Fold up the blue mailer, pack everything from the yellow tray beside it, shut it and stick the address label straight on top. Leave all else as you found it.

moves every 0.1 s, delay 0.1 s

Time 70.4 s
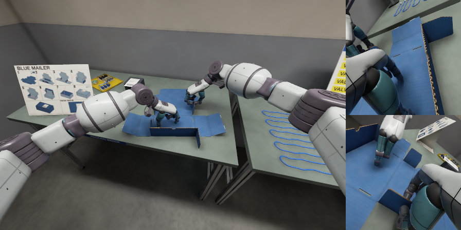C544 R532633413496600500400496499000t524543634i528568636m508554593e608564319 L494640376500600501406500465052t520494653i523396654m509446591e381592300

Rt500505500
R500503502t501506497i501494497m500500499
Rt502511493i503488492m500500496
Rt503516490i504482488
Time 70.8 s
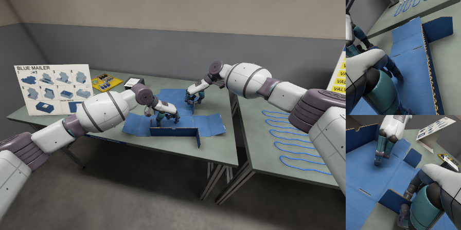C544 R532632413496600500400496499000t524547634i528566636m508554593e608564319 L494640376500600501406500465052t520494653i523396654m509446591e381592300

Ri504483489m500500496
Rt503517491i504482489m500500496
Rm500500496
Rm500500496
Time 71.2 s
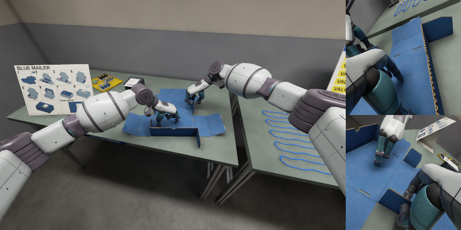C544 R532633413496600500400496499000t524547633i528565636m509554588e608564319 L494640376500600501406500465052t520494653i523396654m509446591e381592300

Rm500500496
hold
Rm500500496
hold
